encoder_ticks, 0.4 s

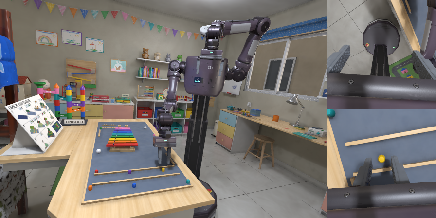R joints 20 -4 -4 71 -19 -77 -6, 595 -124 66, 22 13 -97, 49 -87 0, 33. L joints 164 13 -124 110 -50 63 -172, 374 27 523, 0 0 -100, 0 -100 0, 110. Torso joints 832. Base. Camera 1313 32 484, -95 -24 -20, -27 96 10
2277,2006,2005,2860,1833,1169,1980,33,3913,2196,638,3298,1480,2761,90,110,832,0,0,2048

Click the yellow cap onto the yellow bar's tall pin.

2277,2014,1995,2826,1841,1204,1978,30,3913,2196,637,3298,1480,2761,90,110,832,0,0,2048
